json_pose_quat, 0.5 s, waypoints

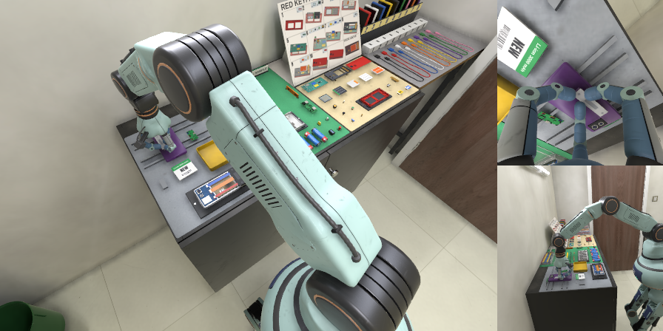R 602 107 27, -1 -1 -100, 96 28 -1, 15, tips 0 -16 132, 14 8 132, -13 8 132. Camera 29 169 643, 47 -33 -82, -57 -82 0
{"arm": {"position": [0.602, 0.107, 0.027], "rotation": [0.001, 0.601, 0.799, -0.007], "gripper": 0.015, "thumb": [0.000, -0.016, 0.132], "index": [0.014, 0.008, 0.132], "middle": [-0.013, 0.008, 0.132]}}

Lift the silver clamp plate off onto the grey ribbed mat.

{"arm": {"position": [0.602, 0.106, 0.023], "rotation": [0.006, 0.607, 0.795, -0.007], "gripper": 0.001, "thumb": [0.000, -0.015, 0.131], "index": [0.010, 0.007, 0.130], "middle": [-0.011, 0.008, 0.131]}}
